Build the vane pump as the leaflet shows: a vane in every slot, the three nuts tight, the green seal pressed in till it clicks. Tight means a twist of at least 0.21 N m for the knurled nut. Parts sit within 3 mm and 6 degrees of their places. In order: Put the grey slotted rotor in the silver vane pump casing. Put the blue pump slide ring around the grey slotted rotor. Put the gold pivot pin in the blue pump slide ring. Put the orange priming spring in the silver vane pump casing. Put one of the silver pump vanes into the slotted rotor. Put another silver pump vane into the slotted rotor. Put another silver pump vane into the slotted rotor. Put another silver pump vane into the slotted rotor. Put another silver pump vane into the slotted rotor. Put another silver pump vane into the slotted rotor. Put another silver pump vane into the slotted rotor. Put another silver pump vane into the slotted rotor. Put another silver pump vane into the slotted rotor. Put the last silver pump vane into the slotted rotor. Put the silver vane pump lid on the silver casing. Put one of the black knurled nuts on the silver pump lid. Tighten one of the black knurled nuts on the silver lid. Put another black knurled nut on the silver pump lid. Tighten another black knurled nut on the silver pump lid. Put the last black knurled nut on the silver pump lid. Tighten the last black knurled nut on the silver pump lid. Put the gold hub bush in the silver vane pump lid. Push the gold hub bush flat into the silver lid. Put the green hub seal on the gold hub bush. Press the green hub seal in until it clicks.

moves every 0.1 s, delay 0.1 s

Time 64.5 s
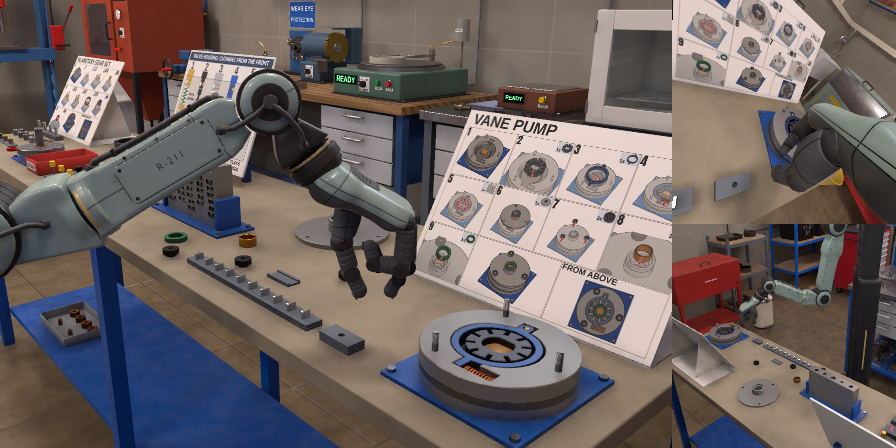C518 R511584438501600499600499501008t519537649i521576650m508552589r487548579e403558416

R480505520500482501500i500501501m500500501
R481506521501482500500
R481508520501483500500m500500501
R480508520501483501500
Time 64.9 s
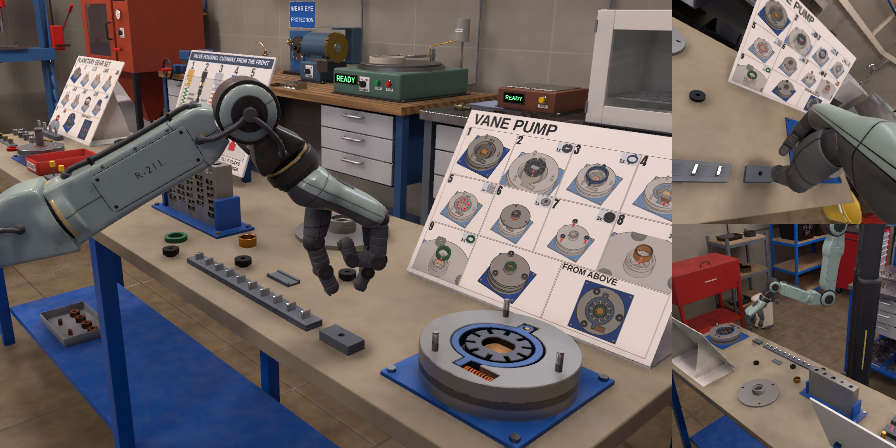C518 R502587447501600499596499528009t519536649i521576650m508552589r487548580e396559415

R480509520501483501500
R481510520500483500500
R481513519500483500500
R483515517501485501500
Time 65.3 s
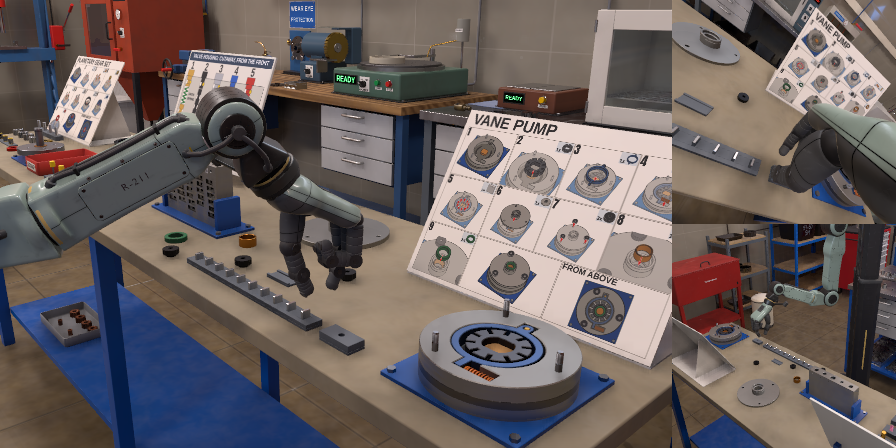C518 R493591456501600499585500552009t519536649i521576650m508552590r487548580e391560413

R488516513501489501500
R493515508501493500500
R497509503
hold
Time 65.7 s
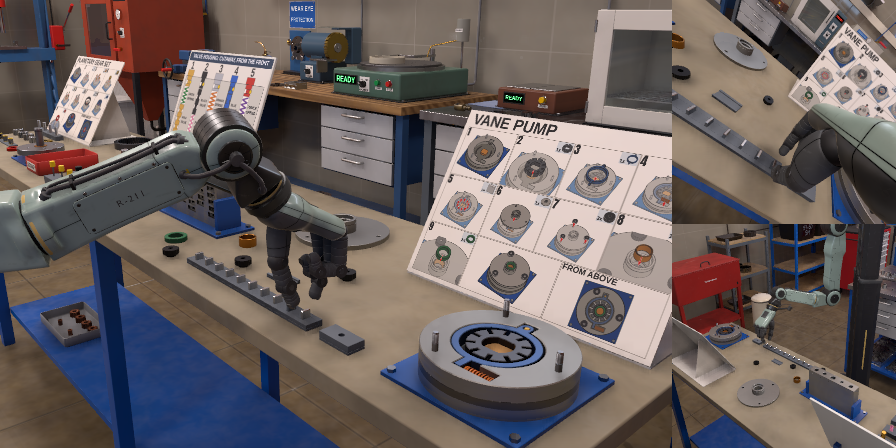C518 R488598461501600500577500564009t519536649i521576650m508552590r487548580e389560413

R500500500500500501500
hold
R500500500500500500500
hold
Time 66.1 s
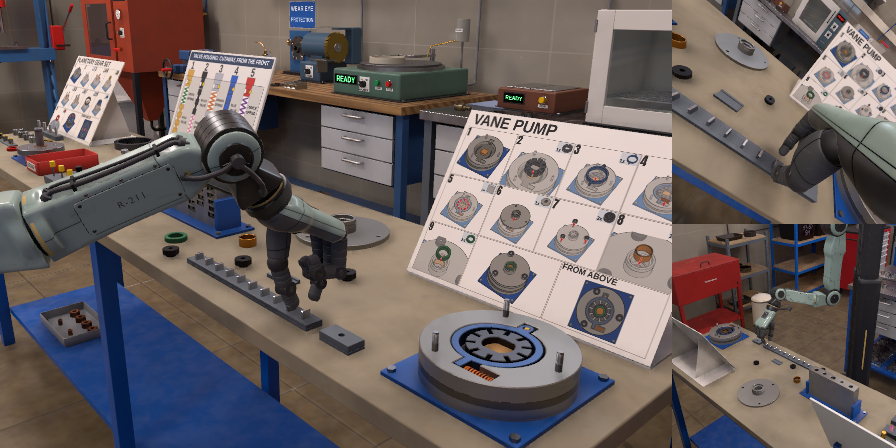C518 R488598462500600500576500564009t519536649i521576650m508552590r487548580e389560413

R501505500
R502511500
R502512500
R500510500
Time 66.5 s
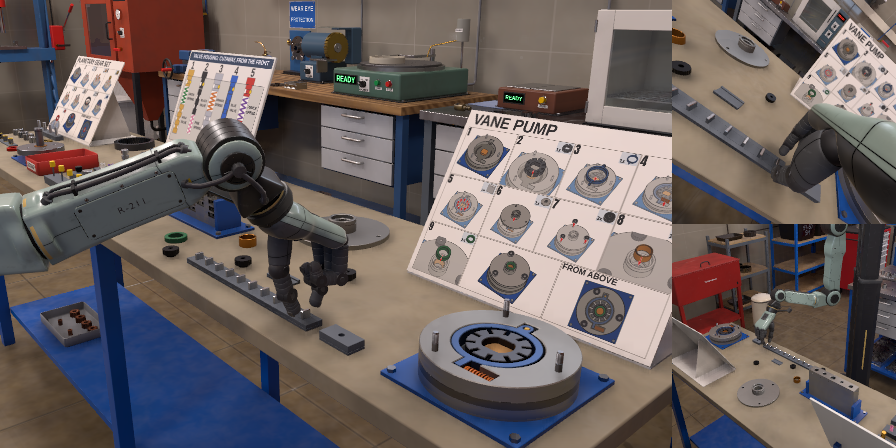C518 R489601462500600500576500564009t519536649i521576650m508552590r487548580e388560413

R499506500
R500502500
hold
hold
Rt500503500i500496500
